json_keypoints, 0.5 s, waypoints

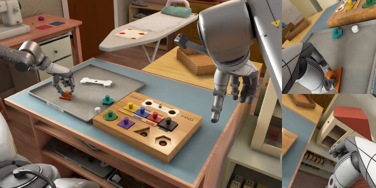R 528 -320 292, 0 0 -100, 100 0 0, 104, tips 9 -10 133, 25 112 135, 7 113 135, -11 113 131. L 499 413 34, 4 -3 -100, -87 49 -5, 6, tips 16 -35 134, 17 -67 135, 7 -47 77, -11 -43 69. Camera 33 -536 611, 61 61 -50, 71 -70 1
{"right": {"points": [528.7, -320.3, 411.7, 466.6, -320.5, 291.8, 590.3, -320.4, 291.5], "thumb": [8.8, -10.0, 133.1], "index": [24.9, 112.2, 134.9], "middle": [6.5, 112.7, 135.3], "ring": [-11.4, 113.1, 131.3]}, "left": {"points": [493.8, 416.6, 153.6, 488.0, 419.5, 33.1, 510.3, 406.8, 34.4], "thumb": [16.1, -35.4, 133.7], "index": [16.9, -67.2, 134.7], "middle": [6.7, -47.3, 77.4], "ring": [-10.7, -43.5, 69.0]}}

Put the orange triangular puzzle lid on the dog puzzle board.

{"right": {"points": [528.5, -320.3, 411.8, 466.4, -320.5, 291.9, 590.1, -320.5, 291.7]}, "left": {"points": [494.2, 415.1, 181.7, 491.0, 416.6, 61.3, 508.3, 406.7, 62.4], "thumb": [16.0, -39.9, 132.2], "index": [17.6, -62.6, 133.3], "middle": [6.8, -47.5, 71.8], "ring": [-10.6, -44.5, 63.1]}}
